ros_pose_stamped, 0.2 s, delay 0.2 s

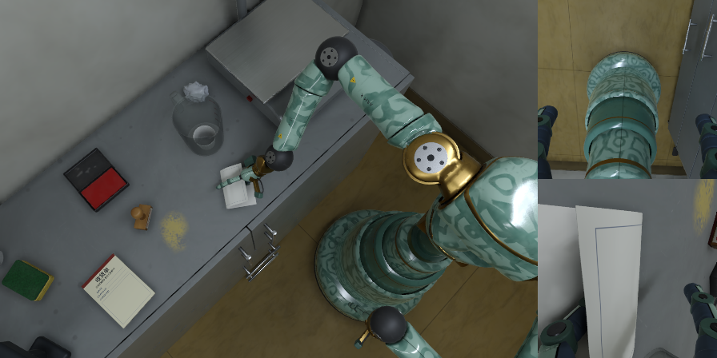R 307 -463 21, 63 -32 -71, 63 -33 71, 46, tips 0 -15 100, 0 42 100. L 303 -4 26, 0 0 -100, 0 -100 0, 83, tips 0 50 96, 0 -49 97. Camera 447 -188 1015, -21 -22 -95, -72 69 0
right_pose: {position: {x: 0.3066, y: -0.4627, z: 0.0213}, orientation: {x: 0.789, y: 0.481, z: 0.200, w: 0.325}}
right_gripper: {position: 0.0461}
right_thumb: {thumb_x: 0.0000, thumb_y: -0.0150, thumb_z: 0.0997}
right_index: {index_x: 0.0000, index_y: 0.0420, index_z: 0.0997}
left_pose: {position: {x: 0.3025, y: -0.0043, z: 0.0264}, orientation: {x: -1.000, y: 0.000, z: 0.001, w: 0.001}}
left_gripper: {position: 0.0832}
left_thumb: {thumb_x: 0.0000, thumb_y: 0.0497, thumb_z: 0.0964}
left_index: {index_x: 0.0000, index_y: -0.0494, index_z: 0.0967}

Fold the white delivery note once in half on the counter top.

right_pose: {position: {x: 0.3098, y: -0.4645, z: 0.0203}, orientation: {x: 0.795, y: 0.485, z: 0.190, w: 0.311}}
right_gripper: {position: 0.0832}
right_thumb: {thumb_x: 0.0000, thumb_y: -0.0691, thumb_z: 0.0824}
right_index: {index_x: 0.0000, index_y: 0.0491, index_z: 0.0971}
left_pose: {position: {x: 0.3028, y: -0.0043, z: 0.0263}, orientation: {x: -1.000, y: 0.000, z: 0.001, w: 0.000}}
